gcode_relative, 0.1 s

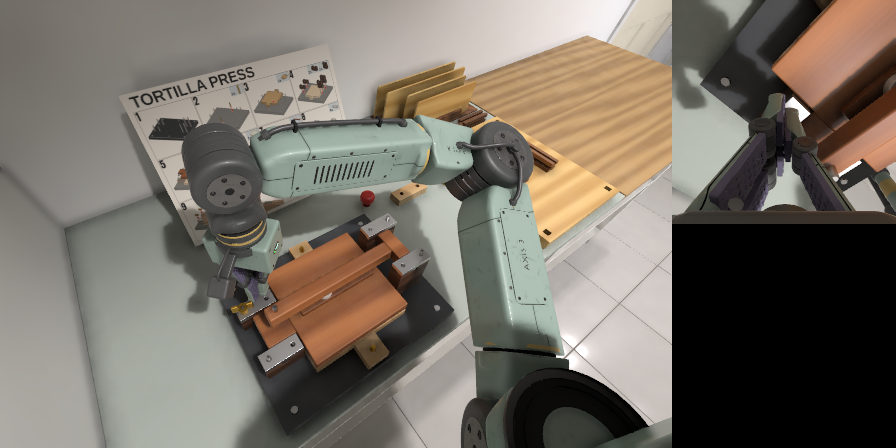R 530 258 977, 0 0 -100, -45 -89 0, 0. Base. Camera 261 218 1444, 60 -19 -78, -26 -96 3

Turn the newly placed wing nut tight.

G91 G1 X-13.2 Y6.7 Z0.0 A0.0 B0.0 C0.0 S0.3
